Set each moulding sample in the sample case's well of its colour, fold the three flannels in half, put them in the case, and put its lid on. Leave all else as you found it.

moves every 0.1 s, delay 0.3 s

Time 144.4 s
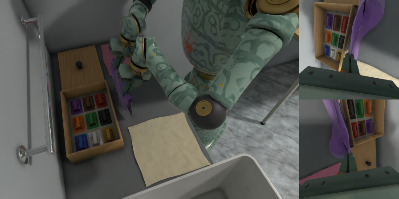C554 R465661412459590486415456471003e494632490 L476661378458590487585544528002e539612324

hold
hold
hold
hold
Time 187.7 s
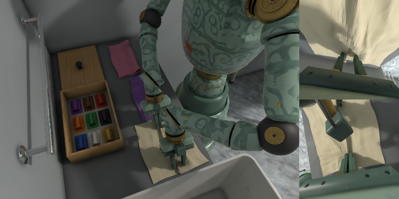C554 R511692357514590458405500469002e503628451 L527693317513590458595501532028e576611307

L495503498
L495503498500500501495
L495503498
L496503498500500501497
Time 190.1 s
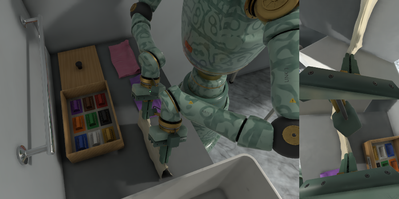C554 R497667353488586450410469470002e494622453 L511667311487585450590531530002e578602302

R487496495 L488496495
R496499499
L500500500
hold
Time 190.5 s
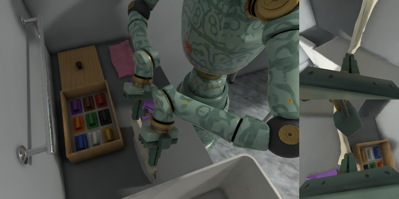C554 R488663350480582447413460471002e491619451 L502663308480582447587540529002e575602302

hold
hold
hold
hold
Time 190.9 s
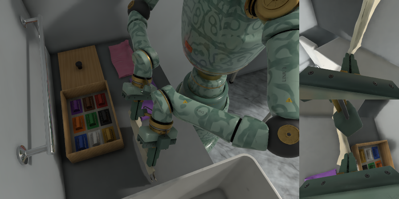C554 R487663349480582447413460471002e491619451 L501663308479582447587540529002e575603302

hold
hold
hold
hold
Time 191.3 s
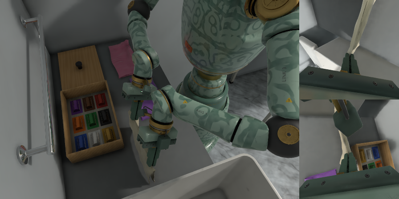C554 R487663349480582447413460471002e491619451 L501663308479582447587540529002e575603302

hold
hold
hold
hold
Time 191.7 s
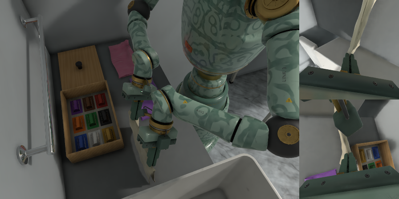C554 R487663349480582447413460471002e491619451 L501663308479582447587540529002e575603302

hold
hold
hold
hold
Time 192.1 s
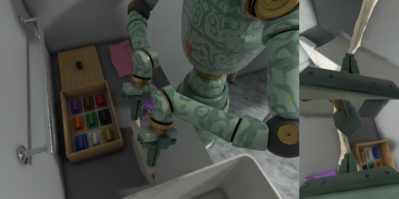C554 R487663349480582447413460471002e491619451 L501663308479582447587540529002e575603302

hold
hold
hold
R499504500500500501500 L499504500499500501500
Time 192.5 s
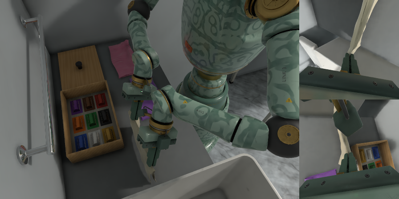C554 R487663349480582447413460471002e491619451 L501663308479582447587540529002e575603302

R497508500 L498508499
R498510500500500502500 L498510499499500501500
R499510500 L499510500500500502500
R501509501499501501500 L502509501
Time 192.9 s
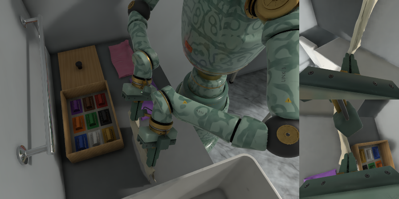C554 R487664349479582447413459471002e491619451 L501664308479582447587541529002e575603302

R504508502499501501500 L504509501499500501500
R507509503500500502500 L506509502499500501500
R509508504500500502500 L509508503499500502500
R513506505499500502500e502506505 L514506505
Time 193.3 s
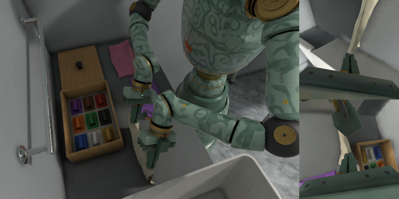C554 R487669349478581446414458472002e493620451 L501668308477582447586542529002e575605303

R517505507499500503500e503507506 L518505507499500503500
R521505508499500503500 L521504507499500504500
R524505509499500503500 L523505508499500504500
R523508509499500504500 L523508508499500503500
